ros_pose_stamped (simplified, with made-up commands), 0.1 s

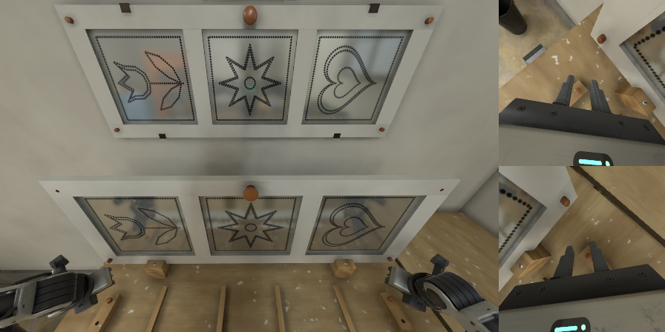R 370 -450 801, 43 -21 -88, -56 -83 -8, 30. L 362 447 807, 40 27 -87, 60 -80 3, 30. Base. Head 0 32. Camera 130 0 1380, 85 0 -52, 0 -100 0
right_pose: {position: {x: 0.3703, y: -0.4498, z: 0.8012}, orientation: {x: 0.925, y: -0.292, z: 0.242, w: 0.035}}
right_gripper: {position: 0.0304}
left_pose: {position: {x: 0.3622, y: 0.4467, z: 0.8071}, orientation: {x: -0.917, y: -0.309, z: -0.242, w: 0.066}}
left_gripper: {position: 0.0304}
base: {forward: 0.0000, left: 0.0000, turn_left: 0.000}
head: {pan: 0.001, tilt: 0.552}

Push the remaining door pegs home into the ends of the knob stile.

right_pose: {position: {x: 0.3660, y: -0.4464, z: 0.8010}, orientation: {x: 0.932, y: -0.322, z: 0.164, w: 0.025}}
left_pose: {position: {x: 0.3568, y: 0.4415, z: 0.8039}, orientation: {x: -0.926, y: -0.336, z: -0.164, w: 0.047}}
base: {forward: 0.0002, left: 0.0000, turn_left: 0.000}
